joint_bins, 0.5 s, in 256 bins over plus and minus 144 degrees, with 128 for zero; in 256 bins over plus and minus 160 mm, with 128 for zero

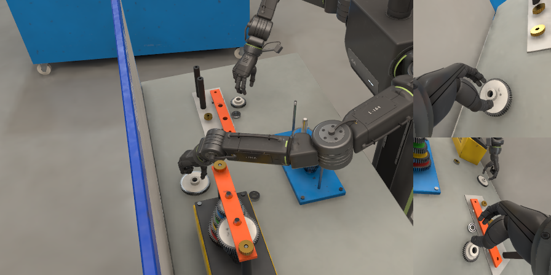R joints 88 70 -98 131 66 -50 30, 437 -182 106, -1 0 -100, 79 62 -1, 36, tips 13 15 104, 20 64 105, 5 64 105, -8 34 55, -18 33 50. L joints 79 23 -88 54 96 -47 -21, 681 101 54, 0 0 -100, -69 72 0, 40, tips 12 -13 104, 20 -66 106, 5 -66 105, -8 -34 56, -18 -33 50. Torso joints 711. Base. Camera 757 980 1047, -10 -71 -70, -97 21 -8

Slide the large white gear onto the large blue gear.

124 129 126 118 141 135 103 125 128 128 128 128 128 128 128 128 128 128 128 128 128 128 128 127 127 128 126 128 128 128 126 128 128 128 128 128 128 128 128 128 128 128 128 128 128 128 128 128 128 128
